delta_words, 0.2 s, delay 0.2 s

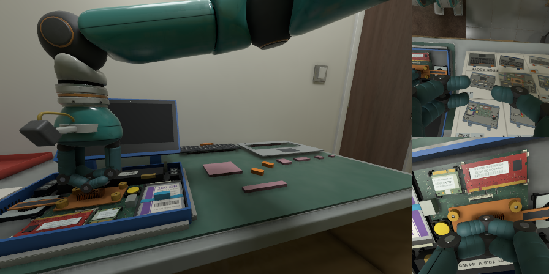R -185 139 220, 1 100 0, -99 1 -14, 0, tips 0 25 97, 12 -14 112, -12 -11 112. L -400 -87 84, -1 100 0, -97 -1 -25, 24, tips 0 22 129, 12 -20 131, -12 -20 130. Base. Camera 164, 0 18 98, 100 0 0

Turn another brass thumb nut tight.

R left 30 down 1 away 10 ccw 28 open 1t500502504i500493485m500491485 L down 1 close 1t500501500i500500500m500500500 B500500500
